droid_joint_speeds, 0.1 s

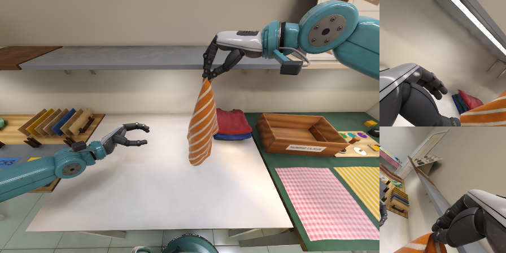R joints 107 50 -78 110 101 -37 1, 508 -51 1189, 24 47 -85, 40 75 53, 0, tips 13 40 125, 22 50 126, 4 47 123. L joints 44 74 -66 119 69 9 76, 469 171 972, 11 -97 -21, -99 -12 0, 47, tips 15 -15 124, 21 -78 126, 4 -78 126. Torso joints 280. Base. Head 0 46. Camera 159 0 1337, 70 0 -72, 0 -100 0

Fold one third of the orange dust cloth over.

[-0.15, -0.21, 0.26, -0.40, 0.62, -0.39, -0.80, 1.00, 0.000, 0.000, 0.000, 0.000, 0.000, 0.000, 0.000, 0.000, 0.000, 0.69, 0.02, -0.75, -0.14, -0.92, 0.27, 1.02, 0.50, 0.000, 0.000, 0.000, 0.000, 0.000, 0.000, 0.000, 0.000, 0.000, 0.000, 0.000, 0.000, 0.00, 0.00, 0.00]
